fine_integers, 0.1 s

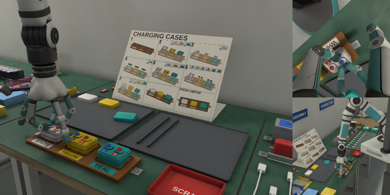R 319 278 41, -1 -1 -100, 93 37 -1, 22, tips 0 -19 133, 93 -30 143, 11 16 133, -11 15 133, -93 -31 143. Base. Camera 136 -395 370, 57 74 -35, 79 -61 2
31927,27759,4060,17678,25940,-220,2244,0,-1940,13277,9309,-2982,14297,1144,1601,13271,-1128,1476,13300,-9314,-3104,14265,0,0,0

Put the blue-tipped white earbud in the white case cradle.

32011,27875,5113,17640,26029,-95,2260,0,-1953,13282,9319,-2976,14290,1150,1614,13266,-1144,1481,13296,-9051,-2741,14429,11,16,2
